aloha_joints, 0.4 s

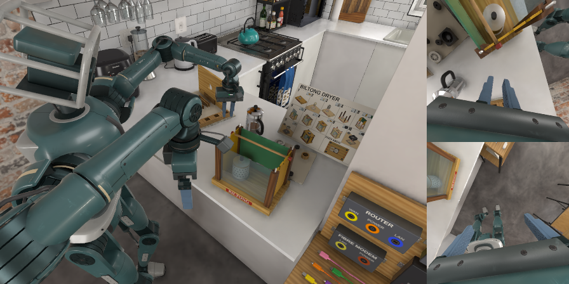R joints 149 46 -118 109 -48 96 -125, 357 -207 439, 0 0 -100, 0 -100 0, 110. L joints 120 50 -123 86 -69 85 124, 498 325 270, -5 -1 -100, -99 -9 5, 21. Torso joints 488. Base. Camera 402 -603 899, 3 76 -65, 100 -4 0
[2.099, 0.881, -2.150, 1.509, -1.197, 1.476, 2.167, 0.19, 2.609, 0.809, -2.059, 1.902, -0.840, 1.671, -2.187, 1.00, 0.488, 0.000, 0.000, 0.000]

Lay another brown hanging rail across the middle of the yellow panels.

[2.056, 1.155, -2.135, 1.648, -1.395, 1.528, 1.491, 0.19, 2.609, 0.809, -2.060, 1.903, -0.840, 1.671, -2.187, 1.00, 0.488, 0.000, 0.000, 0.000]
